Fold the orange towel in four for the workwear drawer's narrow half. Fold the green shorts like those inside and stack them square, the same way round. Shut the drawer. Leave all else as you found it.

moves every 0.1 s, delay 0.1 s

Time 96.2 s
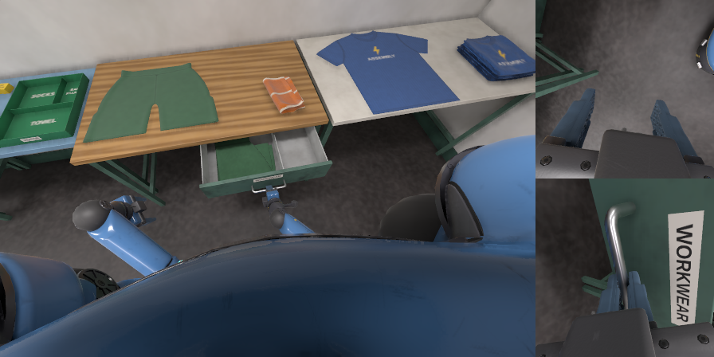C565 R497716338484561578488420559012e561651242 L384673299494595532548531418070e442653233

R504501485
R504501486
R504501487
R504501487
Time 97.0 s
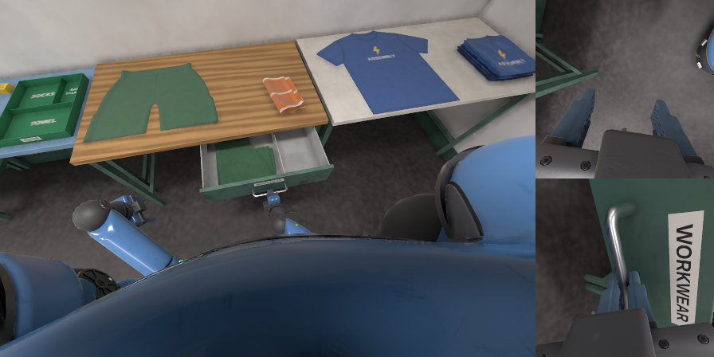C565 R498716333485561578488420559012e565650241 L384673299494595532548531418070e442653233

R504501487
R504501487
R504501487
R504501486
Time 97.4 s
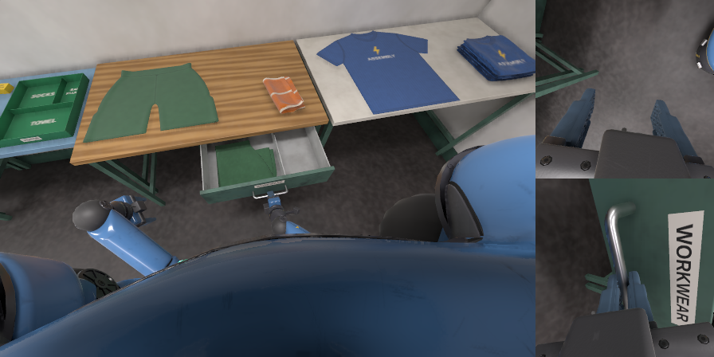C565 R498716331485561578488420559012e567649241 L384673299494595532548531418070e442653233

R504501486
R504501486
R504501487
R504501487
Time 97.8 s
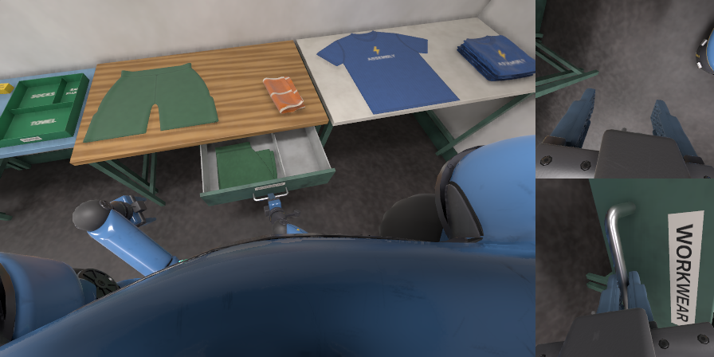C565 R499716328485561578488420559012e569649241 L384673299494595532548531418070e442653233

R504501487
R504501487
R504501487
R504501486
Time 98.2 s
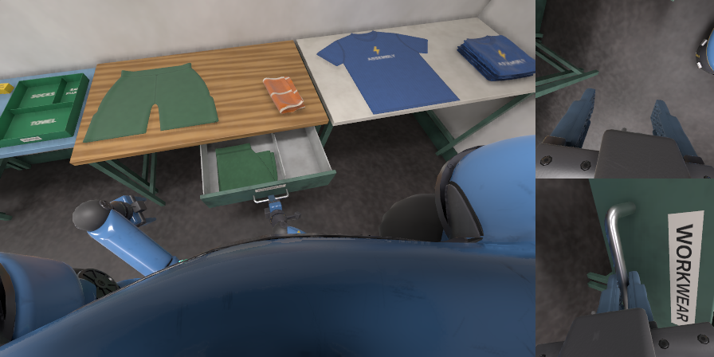C565 R499716326485561578488420559012e571648241 L384673299494595532548531418070e442653233

R504501486
R504501487
R504501488
R504501487
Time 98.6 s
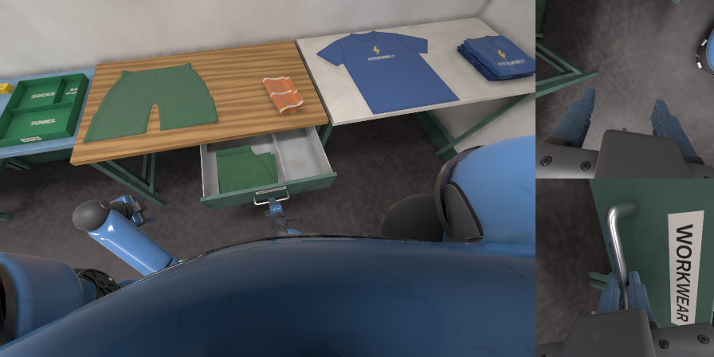C565 R500716323485561578488420559012e573648241 L384673299494595532548531418070e442653233

R504501487
R504501487
R504501487
R504501487
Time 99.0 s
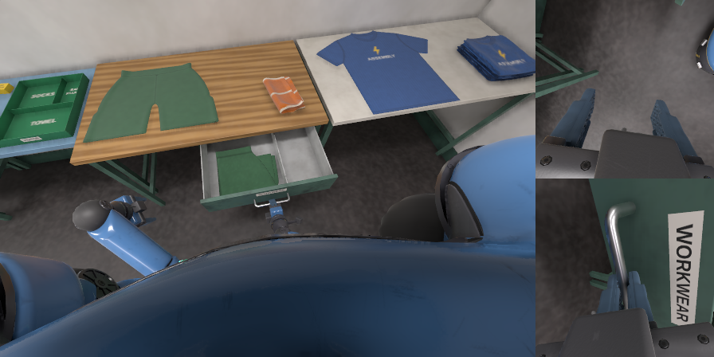C565 R500716321485561578488420559012e575647242 L384673299494595532548531418070e442653233

R504501487
R504501487
R504501488
R504501488
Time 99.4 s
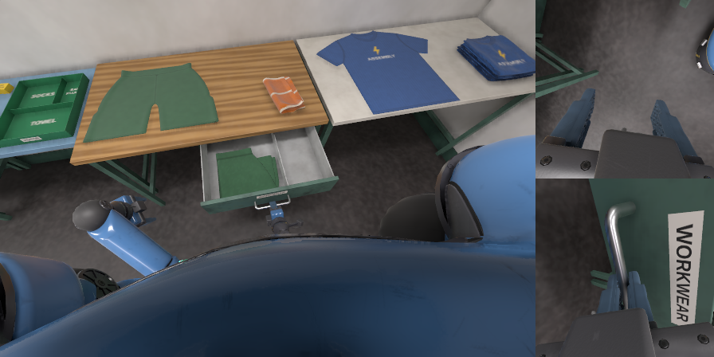C565 R501716318485561578488420559012e577647243 L384673299494595532548531418070e442653233

R504501488
R504501488
R504501487
hold
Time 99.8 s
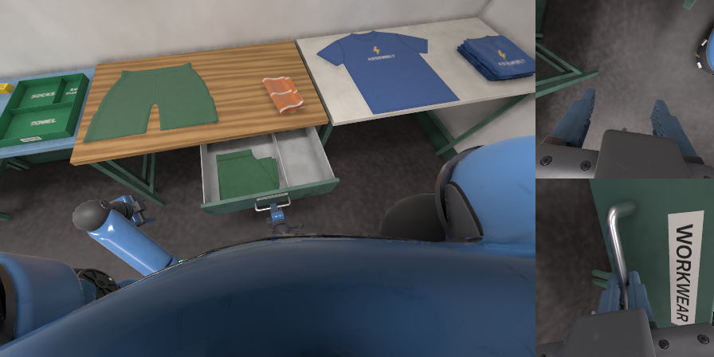C565 R502716316485561578488420559012e578646244 L384673299494595532548531418070e442653233

hold
hold
R503501492
R503501490497500500500
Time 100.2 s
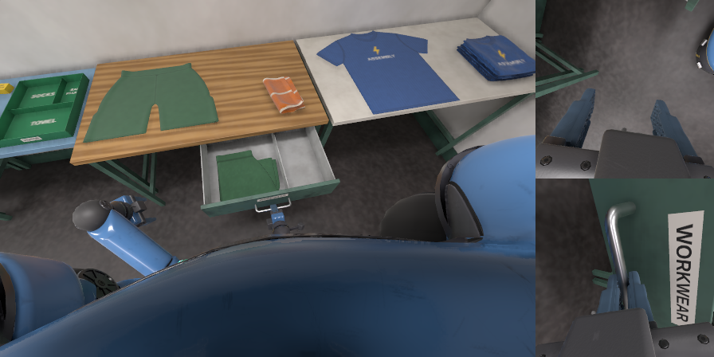C565 R502716315485561578488420559012e579646245 L384673299494595532548531418070e442653234

R504501488495500499500
R504501487494500499500
R504501487494500499500
R504502487494500500500
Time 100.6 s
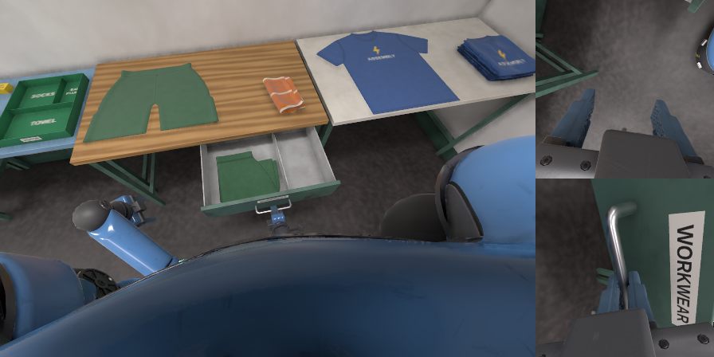C565 R502716312485564575487423563012e580646245 L384673299494595532548531418070e442653233

R504502487494500500500
R504502487493500499500
R504502487493500499500
R504502487494500500500
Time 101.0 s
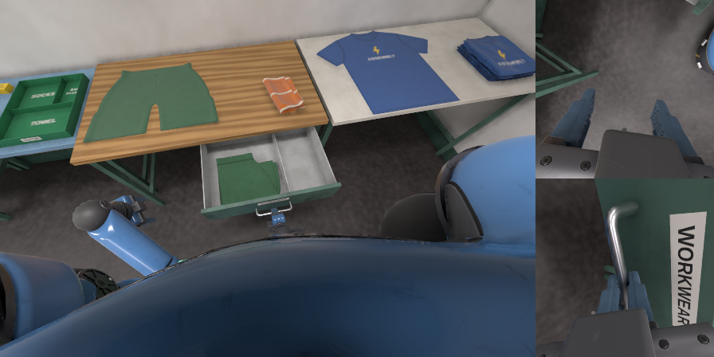C565 R503716310486569571486428568012e581645245 L384673299494595532548531418070e442653233

R504502487494500500500
R504502487493500500500
R504502487493500500500
R504502487493500500500
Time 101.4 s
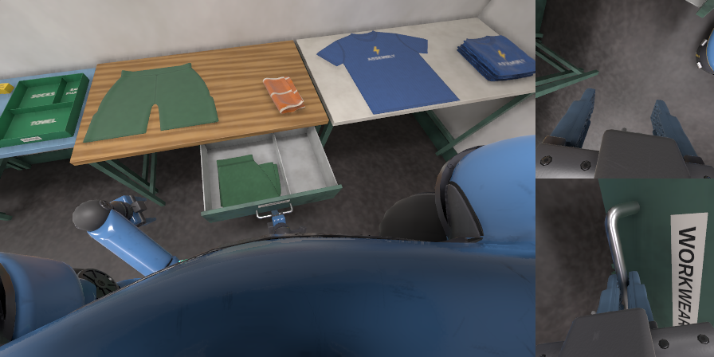C565 R503716307487574566485432572012e582645245 L384673299494595532548531418070e442653233

R504503486493500500500
R504503486494500500500
R504503487493500500500
R500499501501500500500
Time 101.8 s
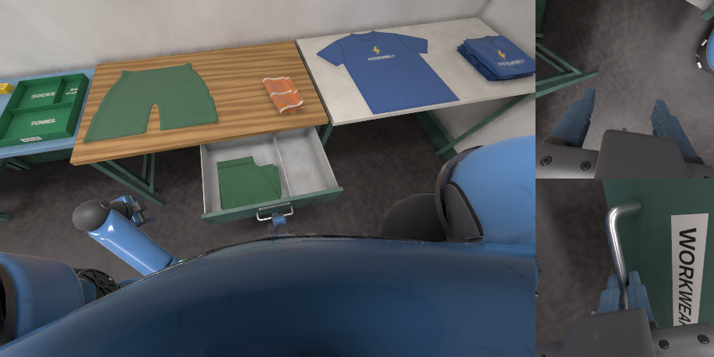C565 R504716304488578562484437576012e583644245 L384673299494595532548531418070e442653233

hold
hold
hold
hold
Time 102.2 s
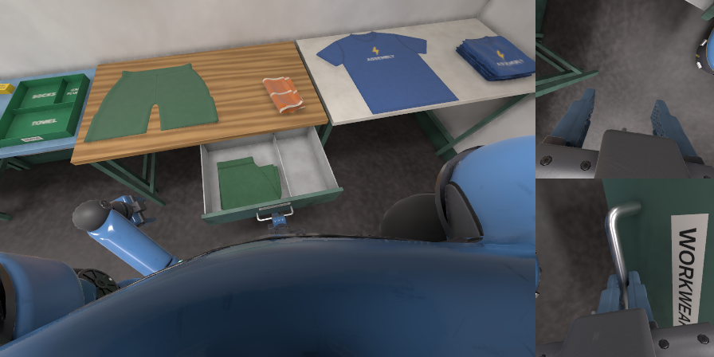C565 R504716305488577562484437576012e583644246 L384673300494594532548531418070e442654235

hold
R500500500500500500500 B500500500
hold
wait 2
R500500501500500500522
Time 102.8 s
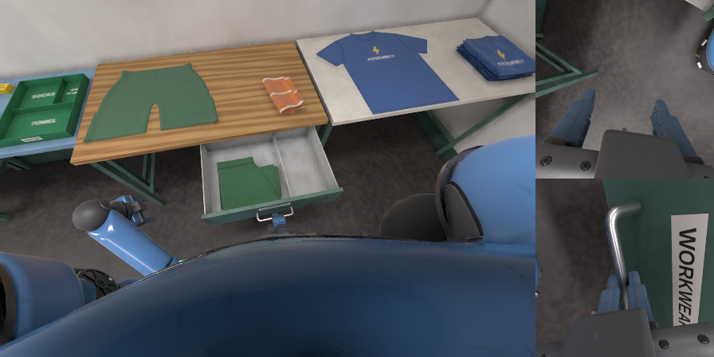C565 R504716304488577562484437576012e583644246 L384673300494595532548531418070e442654234

hold
hold
hold
R500500500
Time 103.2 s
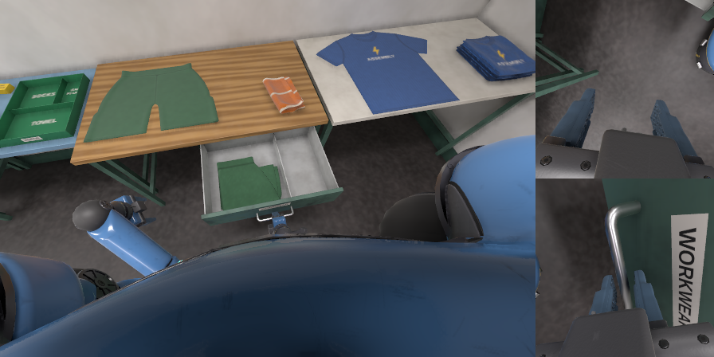C565 R504716304488577562484437576031e583644246 L384673300494595532548531418070e442653234

hold
hold
hold
R502496497499500500500
R505491494498500500500
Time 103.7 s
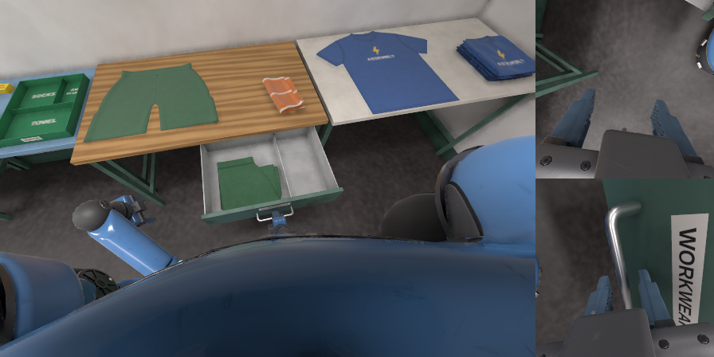C565 R504716304488578562484437576034e583644246 L384673300494595532548531418070e442653234

R509486492497500500500
R512481491496500499505
R516475496496500499500
R520471504496500499509
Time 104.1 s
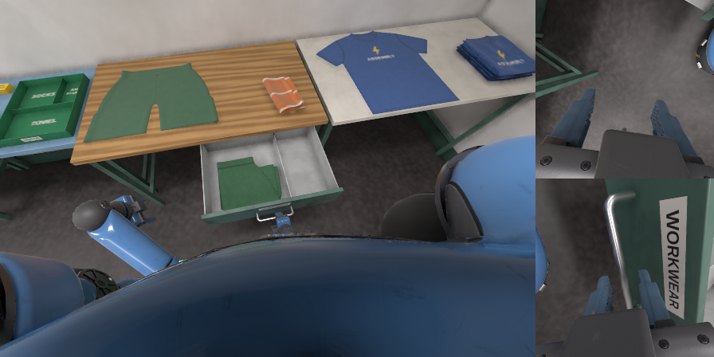C565 R508709301488581558484441579036e588642244 L384673300494595532548531418070e442653234

R523469510496500499500
R524468513496500499505
R523470514497500499500
R522474516497500499504
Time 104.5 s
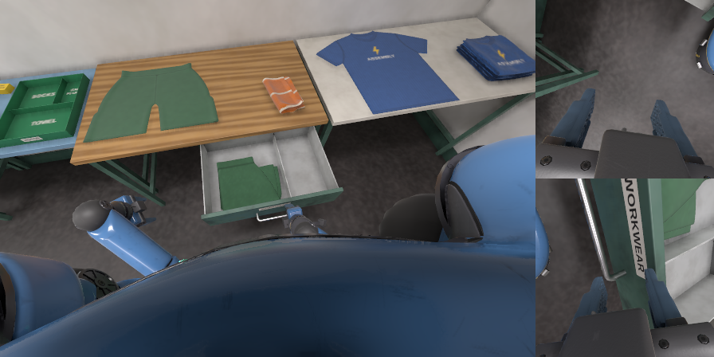C565 R518695305489584552483446583048e587637226 L384673300494595532548531418070e442653234

R521480517497501499500
R518486518497501499500
R515489520496500499500
R514490523496499499506
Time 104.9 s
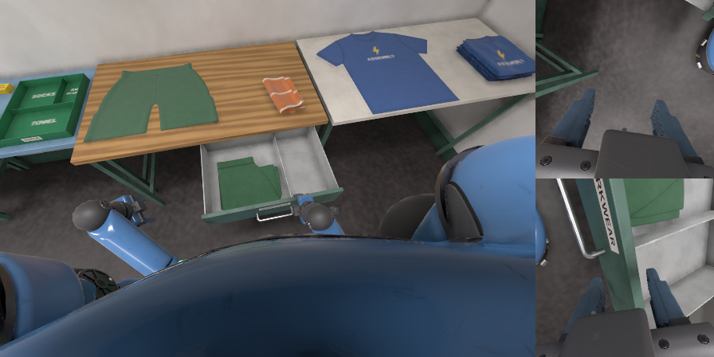C565 R527687312490587548483451586052e569638212 L384673300494595532548531418070e442654234

R513491526496500499500
R511492529496500499503
R509493532496500499500
R508494534496500499503
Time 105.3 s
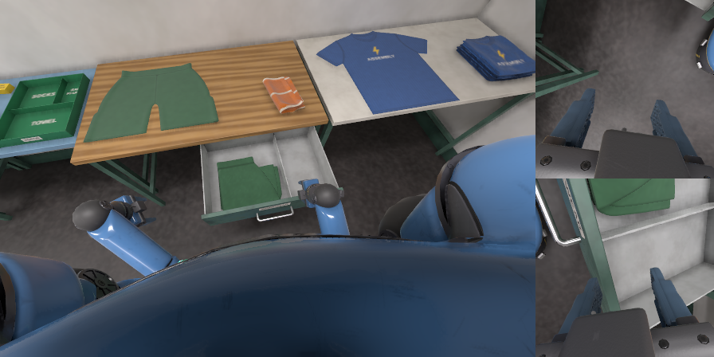C565 R532683324491590543482456588061e553645220 L384673300494595532548531418070e442654234

R507494537496500498500
R505495540496500498503
R504496543496500499500
R502496544496500499500
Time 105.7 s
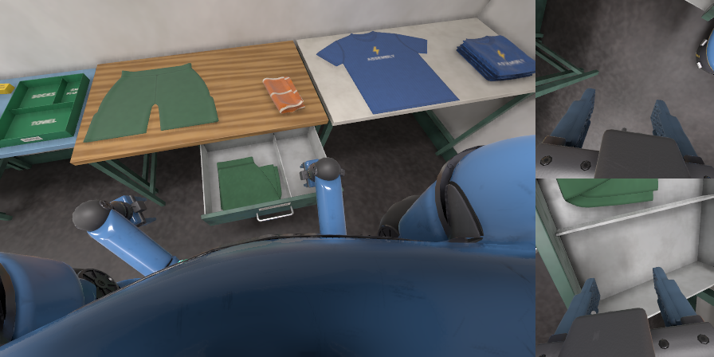C565 R535681341492593537481462591067e547652241 L384673300494595532548531418070e442653234

R501497541496501499500
R500498537497501499503
R499499528498500500500
R499499518499500500500
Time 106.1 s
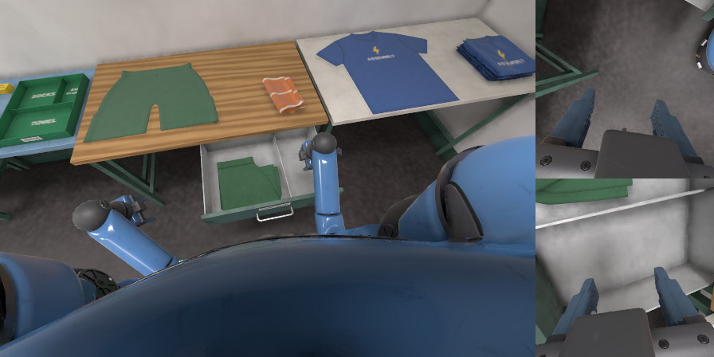C565 R535680358494595532481468593070e544653263 L384673300494595532548531418070e442653234

R500499509
hold
hold
hold
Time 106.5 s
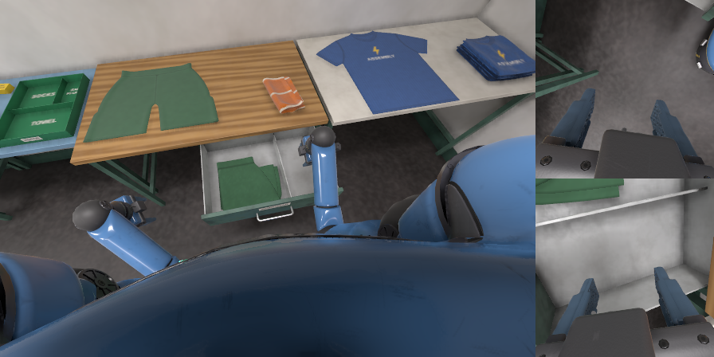C565 R535680362494595531481468593070e544653269 L384673300494595532548531418070e442653234

hold
B502500500
B508500500
B518500500
B526500501
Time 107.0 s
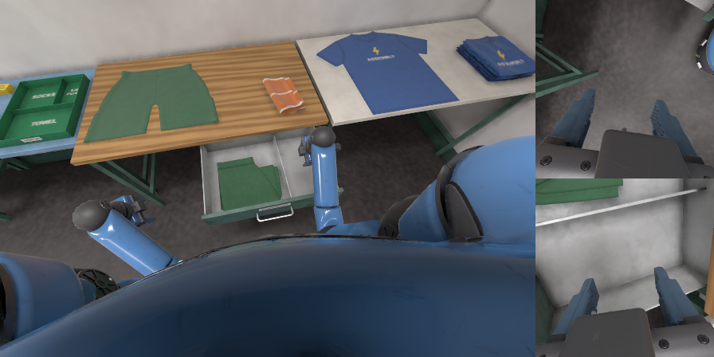C565 R535680362494595531481468593070e544653270 L384673300494594532548531418070e442654235

B532500501
R499502503 B534500501
B533500501
B528500501
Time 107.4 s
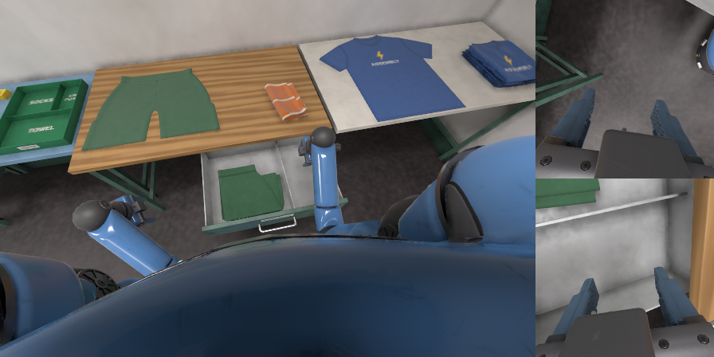C565 R535680362494595531481468593070e544653268 L384673299494595532548531418070e442653234

B522500500
B514500500
B506500500
hold
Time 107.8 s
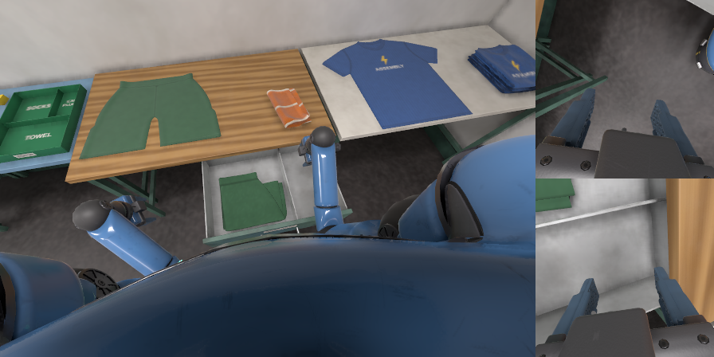C565 R535680361494595531481468593070e544653268 L384673299494595532548531418070e442653233

hold
hold
hold
hold
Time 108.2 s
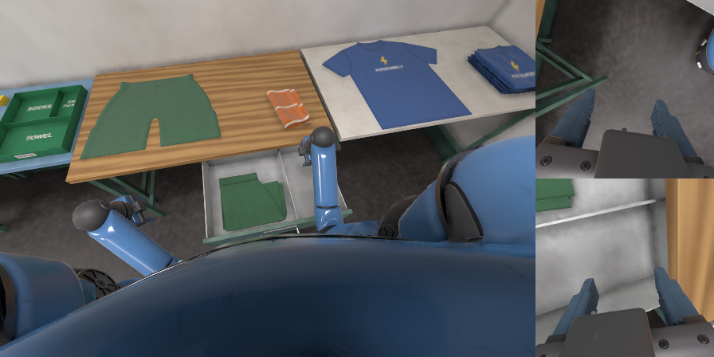C565 R535680362494595531481468593070e544653270 L384673300494594532548531418070e442654235

R500498505
R501494510499499499503
R502490518497498499500
R502487525497497499504
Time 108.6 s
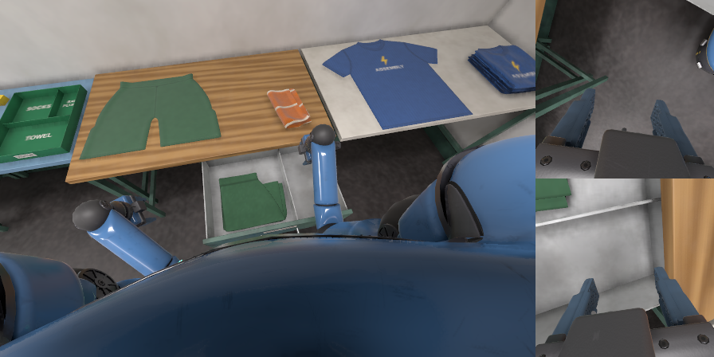C565 R535679364494595531481469593070e544652272 L384673300494595532548531418070e442653234

R501487531496496498500
R500490535496496498500
R498493537497497499500
R497496537497498499500
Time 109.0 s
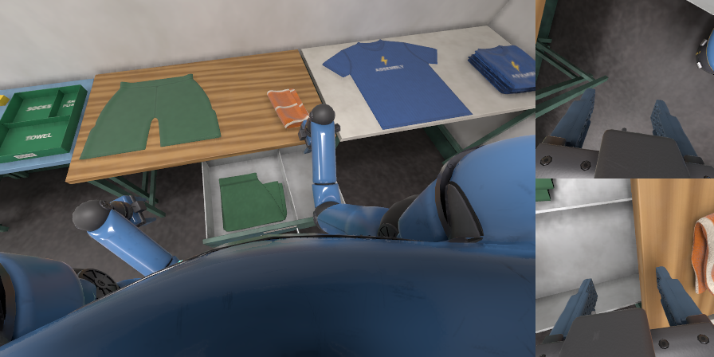C565 R536674377495597524475475594074e543648289 L384673300494595532548531418070e442653234

R496498537498498499500
R495499537498498500500
R494499537498498500500
R494499538498499500500
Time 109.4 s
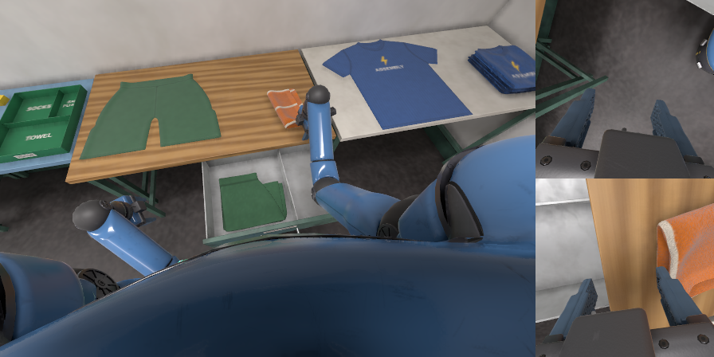C565 R534673394495598520472479594074e542640306 L384673300494595532548531418070e442653234

R494499535499499500500
R495499530499499500500
R496499522499499500500
R497499515
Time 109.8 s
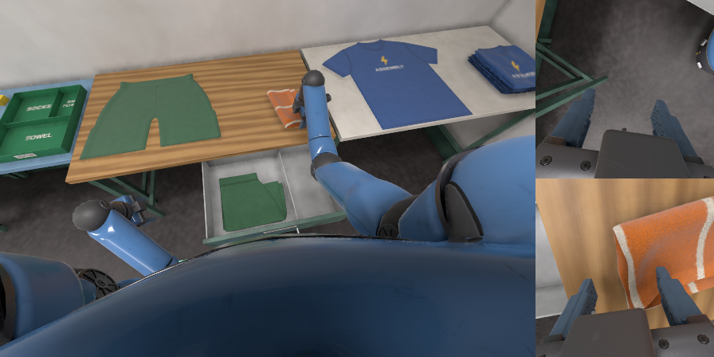C565 R532673409495598517470482594074e541628320 L384673300494595532548531418070e442653234

R498499507
hold
hold
hold
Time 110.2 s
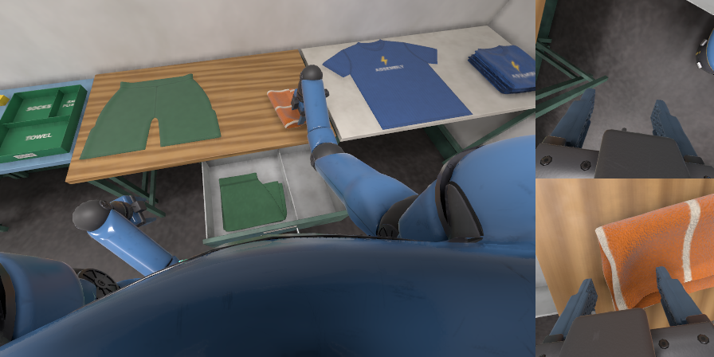C565 R531673413494599516469483594074e540624324 L384673300494595532548531418070e442653234

hold
hold
R501500499
hold
hold
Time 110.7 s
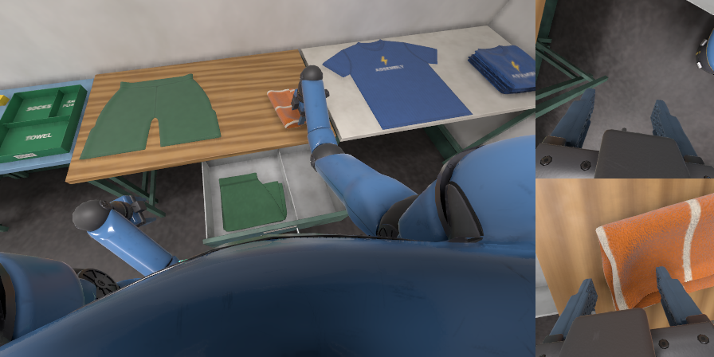C565 R531673413494598516470483594074e540625324 L384673300494595532548531418070e442653234

hold
R500501500
R500503500
R500505500
R500507500499499499500
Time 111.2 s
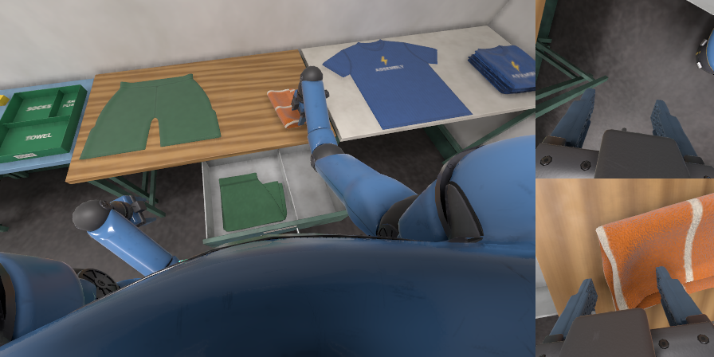C565 R531674413494598517470483594074e540625324 L384673300494595532548531418070e442653234

R500509501
R500510501
R500510501
R500510500
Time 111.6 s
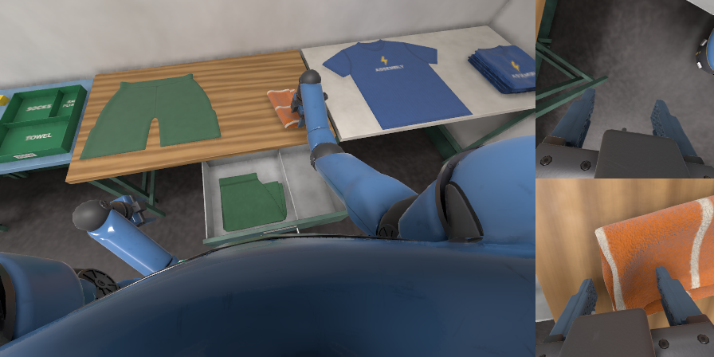C565 R531678413495599515469484594074e540624324 L384673300494595532548531418070e442653234

R500509500
R500508500
R500505501
R500503500
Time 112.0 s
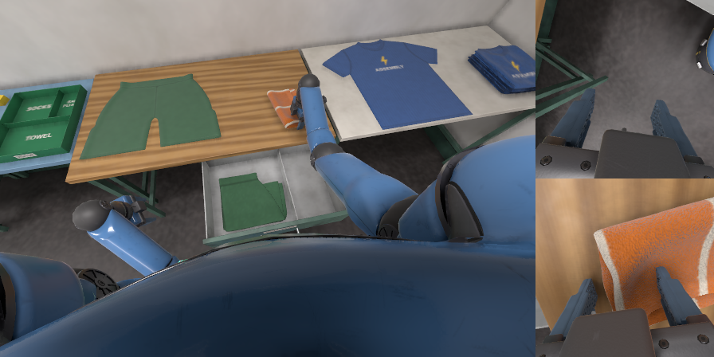C565 R531682413495599516469484594074e540624324 L384673300494595532548531418070e442653234

R500501500
hold
R500500500
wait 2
R500501500
R500502501
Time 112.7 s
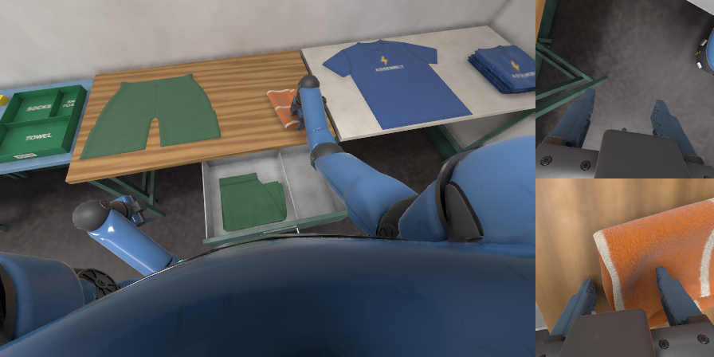C565 R531683413495599516469484594074e540624324 L384673300494595532548531418070e442653234

R500503501
R500503500
R500503500499500500500
R500502500499500500495
